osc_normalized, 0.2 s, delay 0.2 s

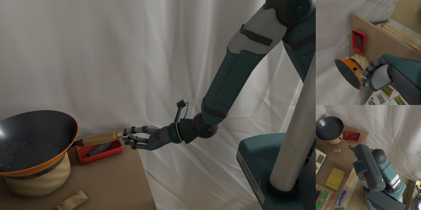R 168 542 1002, 8 97 24, 17 22 -96, 9, tips 15 35 124, 23 58 124, 7 59 125. Base. Camera -425 505 1468, 85 -8 -52, -9 -100 1

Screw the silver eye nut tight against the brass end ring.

[0.000, 0.000, 0.000, 0.000, 0.000, 0.000, 0.28, 0.000, -0.027, 0.000, 0.000, 0.025, 0.006, 0.000, 0.022, 0.000, 0.000, 0.000, 0.000]
